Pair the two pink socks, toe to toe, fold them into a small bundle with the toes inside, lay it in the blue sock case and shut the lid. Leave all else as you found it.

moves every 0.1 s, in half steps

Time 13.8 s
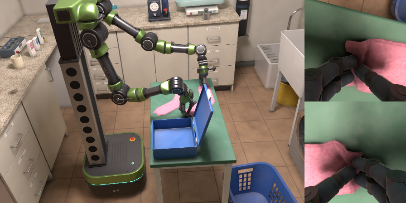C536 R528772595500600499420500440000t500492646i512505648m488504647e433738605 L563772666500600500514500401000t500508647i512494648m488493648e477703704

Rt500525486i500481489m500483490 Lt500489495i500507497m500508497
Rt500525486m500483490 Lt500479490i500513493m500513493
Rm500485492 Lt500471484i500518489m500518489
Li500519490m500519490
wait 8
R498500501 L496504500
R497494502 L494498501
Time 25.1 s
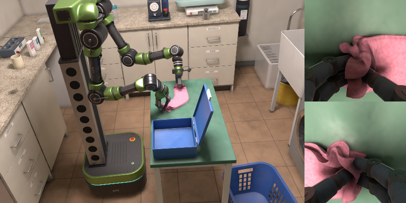C536 R494772610502600501420502440000t500491644i512505647m488506646e397740614 L522772669501600498504498400003t500510646i512488647m488491647e440733711

Lt500479488i500519492m500517491
Lt500478488i500519492m500518491
R497506499
hold
Li500517492
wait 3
R499492503
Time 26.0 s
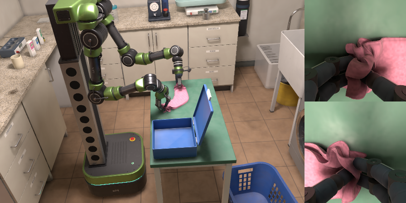C536 R494772610502600501420502440000t500491644i512505647m488506646e397740614 L522772669501600498504498400000t500508644i512491646m488492646e440733711

R505476509501496502500
R520452523500486500500
R538438538498478501500
R556446556498468501500
R565468568499462503500
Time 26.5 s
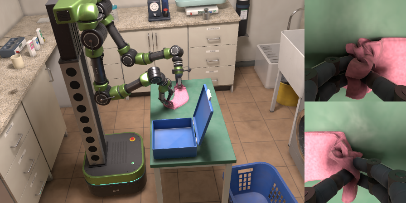C536 R500764617501600501429501430000t500491644i512505647m488505646e406741612 L522772669501600498504498400000t500508644i512491646m488492646e440733711

R564502567499462503500
R555526558499466503500
R537536539500478500500
R519530521500488500500 L496506500
R507520508
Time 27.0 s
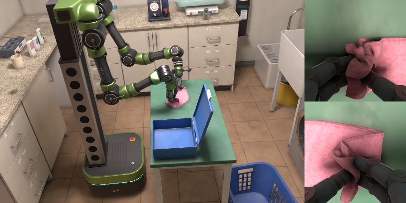C536 R509768626499600500443499418000t500491644i512505647m488505646e418741611 L522772669501600498504498400000t500508644i512491646m488492646e440733711

hold
hold
R498500501
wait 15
Rt500520490i500483491m500484492
Rt500510495i500493495m500494496
Rt500494500i500509499m500509500
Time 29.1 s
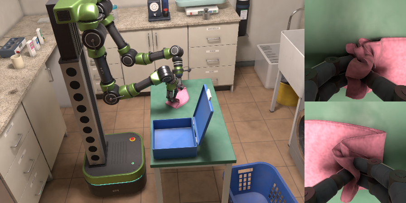C536 R509769626499600500443500418000t500491644i512506646m488506646e418741611 L522772669501600498504498400000t500508644i512491646m488492646e440733711

Rt500485501i500517500m500517500
Rt500483502i500518501m500518501
Ri500513501
Rt500495500i500506500m500505500
Rt500499500i500501500m500501500
R499498503t500501500
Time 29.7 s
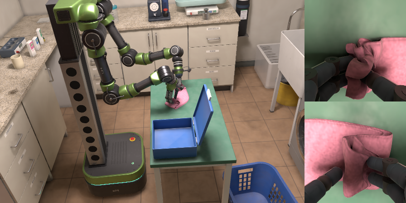C536 R509769626499600500443500418031t500475645i512523646m488523647e418741611 L522772669501600498504498400000t500508644i512491646m488492646e440733711

R506496510501498497500
R513496522
R526496540
R536498553
R542500564
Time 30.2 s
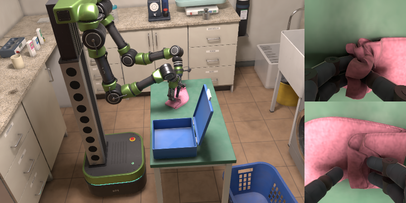C536 R514769632500600500444500417031t500476645i512523647m488523647e421741612 L522772669501600498504498400000t500508644i512491646m488492646e440733711

R543498565
R542494564
R537484555
R525466539
R509448516 L497502499
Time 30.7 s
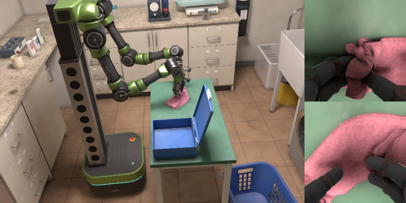C536 R521766644500600500444500417031t500476645i512523647m488523647e431739615 L522772669501600498504498400000t500508644i512491646m488492646e440733711

R491436489501502497500 L496490498
R475436461501506497500 L494472490500504500500
R460442435501510497500 L492446475500510500500
R448450415501514497500 L488426456500518500500
R440462396501516497500 L485424435503526501500
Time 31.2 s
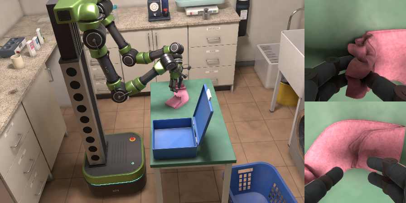C536 R516754633502600501439502421031t500476645i512523647m488523647e429739613 L521764664500600498498498400000t500507644i512491646m488492646e442732709

R435472388500518496500 L480434419503534501500
R432480382498520497500 L478456406503538501500
R431482381498520497500 L478478402501542502500
R431482381498520497500 L478506402501540502500
R431484381498520497500 L480528410500538500500
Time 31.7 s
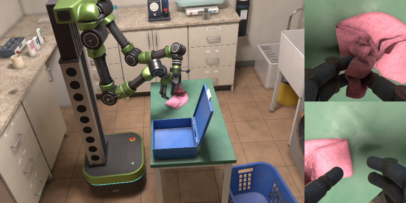C536 R502749609506600500429504430031t500476645i512523647m488523647e416741610 L517758645499600500471500404000t500507644i512491646m488492646e448727700

R429484382498520497500 L483546431500530500500
R429484382497520495500 L486552452500520500500
R429484382497520495500 L492544475500510500500
R434486390498520497500 L496530489
R447488408498516497500 L498514497499502498500
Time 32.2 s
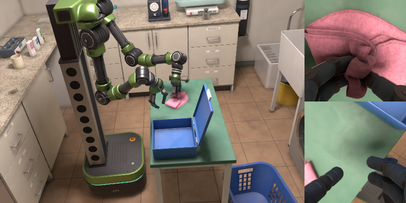C536 R488746585509600499420507441031t500476645i512523647m488523647e409741612 L516767636499600500460500408000t500507644i512491646m488492646e449725695

R462490434497512499500
R479494464
R489496485
hold
hold
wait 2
